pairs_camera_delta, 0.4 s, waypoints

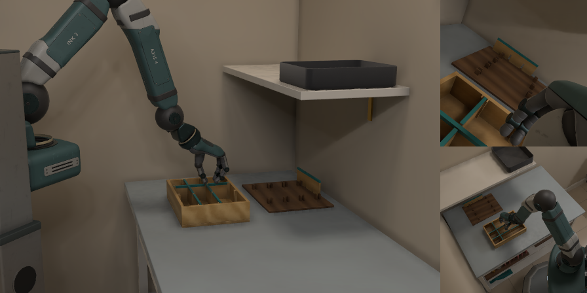R -27 91 1655, 1 92 40, 96 -12 25, 16, tips 15 31 124, 24 62 126, 6 62 125. Base. Camera 1350, 0 -97 -22

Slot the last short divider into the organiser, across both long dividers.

position x=+0 y=-29 z=-7 rotation rx=+0.0 ry=-0.1 rz=+0.1 thumb thumb_x=+0 thumb_y=+0 thumb_z=+0 index index_x=+0 index_y=+0 index_z=+0 middle middle_x=+0 middle_y=+1 middle_z=+0 | base forward=+0 left=+0 turn_left=+0.0
